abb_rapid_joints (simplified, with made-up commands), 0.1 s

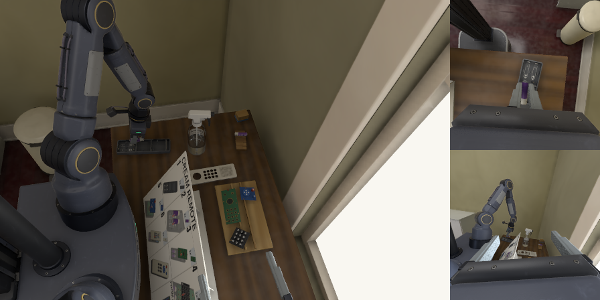R joints 61 14 44 99 50 96 54, 377 -191 486, -5 99 -10, 97 7 22, 110. L joints 45 26 -6 127 -46 30 -7, 187 420 77, -26 0 -97, 0 100 -1, 13. Torso joints 572. Base. Camera 284 -318 1069, 18 53 -83, 97 -22 7
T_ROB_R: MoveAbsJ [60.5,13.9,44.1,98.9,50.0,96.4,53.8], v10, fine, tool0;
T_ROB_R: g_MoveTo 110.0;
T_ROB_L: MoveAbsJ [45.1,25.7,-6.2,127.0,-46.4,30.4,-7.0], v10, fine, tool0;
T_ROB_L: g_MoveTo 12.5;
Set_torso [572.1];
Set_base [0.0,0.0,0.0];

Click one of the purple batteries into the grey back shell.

T_ROB_L: MoveAbsJ [46.9,28.4,-8.8,126.4,-52.5,26.0,-10.2], v200, fine, tool0;
T_ROB_L: g_MoveTo 6.8;
Set_base [-0.1,0.1,0.0];
